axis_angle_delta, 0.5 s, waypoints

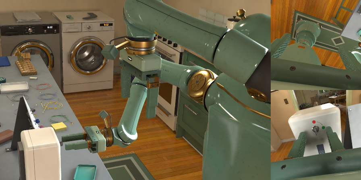R 451 -457 220, 99 -10 1, -10 -99 0, 46. L 407 -63 523, 0 0 -100, 0 -100 0, 110. Camera 797 630 867, -45 -81 -37, -88 47 5

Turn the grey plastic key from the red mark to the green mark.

right position: 1.5 -0.1 0.0; rotation: 0.21 0.97 0.09 0.1
left position: 0.0 0.0 0.0
